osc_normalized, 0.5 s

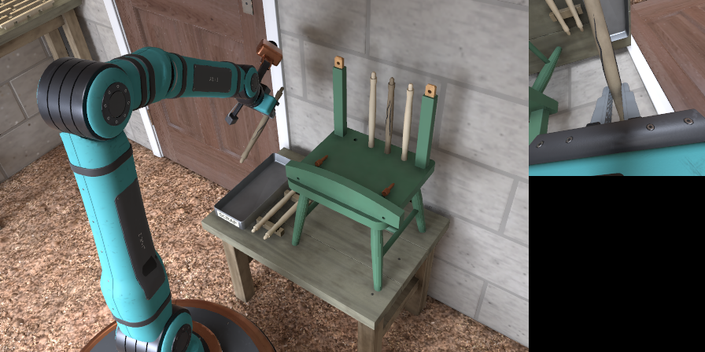R 729 -65 321, 55 -7 -83, 30 95 12, 16. Camera -439 -550 1242, 67 30 -68, 32 -94 -11

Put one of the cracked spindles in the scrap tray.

[0.079, 0.204, -0.707, 0.079, 0.510, -0.004, 1.00]
